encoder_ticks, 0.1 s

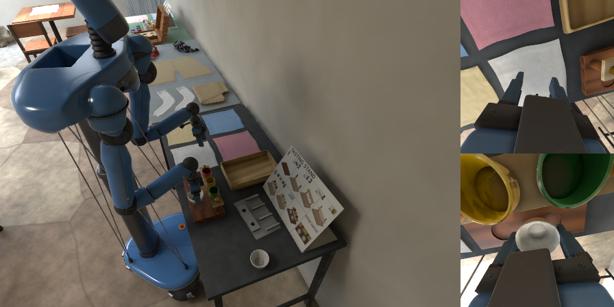R joints -36 -17 120 -1 -103 19, 278 -74 897, 1 -1 -100, 29 -96 1, 80. L joints 22 -23 136 5 -106 -29, 294 282 962, 14 -4 -99, -14 -99 2, 55. Torso joints 781. Base. Camera 481 -965 2015, -1 73 -68, 100 -1 -3
1635,1849,3414,2040,880,2264,80,2301,1781,3592,2108,846,1723,55,781,0,0,2048

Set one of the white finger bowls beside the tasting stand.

1538,1883,3386,2046,874,2363,75,2302,1781,3592,2108,846,1723,55,781,0,0,2048
